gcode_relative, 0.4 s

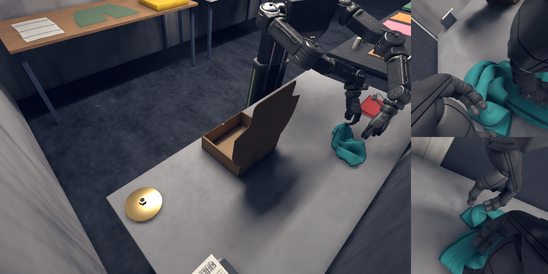R 526 77 64, 0 0 -100, 96 -27 0, 29, tips 13 19 104, 20 60 105, 5 60 106, -9 34 56, -18 33 50. L 630 82 63, -1 0 -100, -43 90 0, 29, tips 12 -19 104, 20 -60 106, 5 -60 105, -8 -34 56, -18 -33 50. Base. Camera 1104 -864 796, -66 22 -71, 31 95 1

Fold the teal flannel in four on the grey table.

T1 G91 G1 X-1.4 Y0.8 Z-36.7 A0.0 B0.1 C-0.7 S28.6
T2 G91 G1 X1.7 Y-2.0 Z-36.6 A-0.2 B-0.3 C-0.2 S28.4
